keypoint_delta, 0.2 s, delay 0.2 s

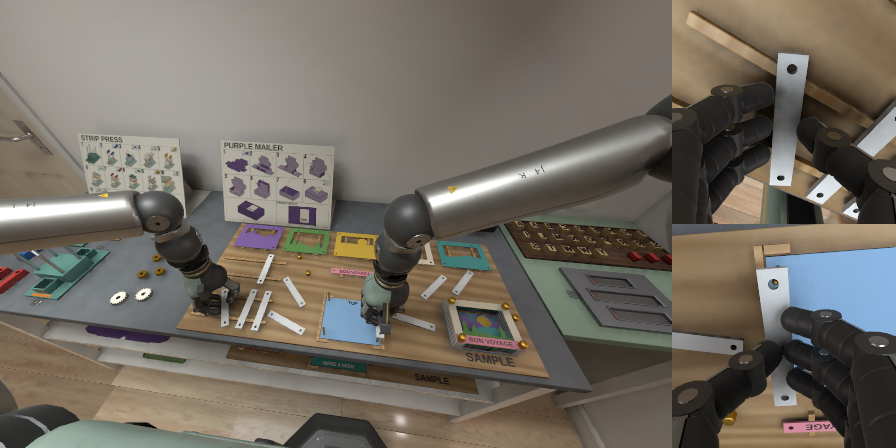R 105 523 247, 0 100 1, -99 0 12, 0, tips 0 -10 145, 23 8 147, 0 8 147, -23 8 147. L -307 565 298, 1 100 0, 94 -1 34, 15, tips 0 18 145, 23 -16 147, 0 -16 147, -23 -16 147. Base. Camera 603, 0 69 73, 100 0 0

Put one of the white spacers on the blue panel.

R499523499496499501505499500t500508496i500496498m500496498r500496498 L500500500504500502496500498t500501501i500499500m500499500r500499500 B500500500
